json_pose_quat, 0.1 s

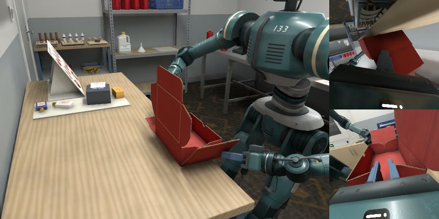R 403 -109 66, 0 99 -12, 100 0 2, 23. L 356 155 55, 48 -86 -19, 83 37 42, 0. Base. Camera 816 716 517, -36 -84 -40, -92 40 1
{"right": {"position": [0.403, -0.109, 0.066], "rotation": [0.462, -0.524, -0.535, -0.475], "gripper": 0.023}, "left": {"position": [0.356, 0.155, 0.055], "rotation": [0.606, 0.527, 0.564, -0.192], "gripper": 0.000}, "base": [0.000, 0.000, 0.000]}

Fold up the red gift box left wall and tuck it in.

{"right": {"position": [0.402, -0.113, 0.049], "rotation": [0.451, -0.531, -0.542, -0.470], "gripper": 0.024}, "left": {"position": [0.371, 0.143, 0.061], "rotation": [0.611, 0.629, 0.462, -0.131]}}
